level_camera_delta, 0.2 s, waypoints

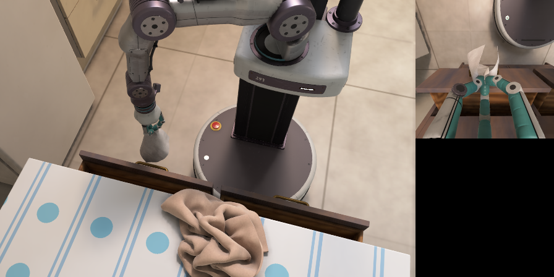R -178 990 580, 1 100 0, 71 0 -70, 0, tips 0 -5 124, 6 4 121, -6 4 123. Camera 1639, -1 88 48, 100 1 0

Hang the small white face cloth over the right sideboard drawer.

R495523483500500501533t500527480i475485476m529483472
